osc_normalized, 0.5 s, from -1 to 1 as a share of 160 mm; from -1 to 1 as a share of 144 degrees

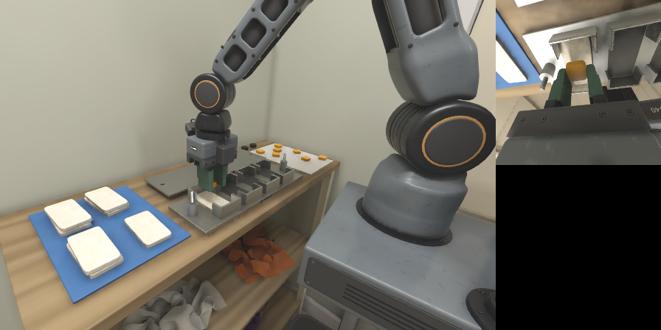R 417 138 929, 1 0 -100, -12 -99 0, 27. Base. Camera 110 482 1164, 49 -78 -38, -83 -56 7

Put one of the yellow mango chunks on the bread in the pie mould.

[0.001, -0.006, -0.190, 0.000, 0.002, 0.000, 0.24, 0.000, 0.000, 0.000]
